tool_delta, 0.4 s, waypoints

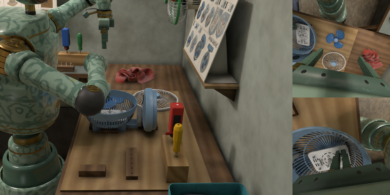R -183 601 1113, -1 100 0, -100 -1 -4, 8. L -183 390 1421, 0 100 0, -6 0 100, 110. Base. Camera 700, 2 43 90, 100 -4 0

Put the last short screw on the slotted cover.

R500500504501500501497 L500500500500500500500 B500500500
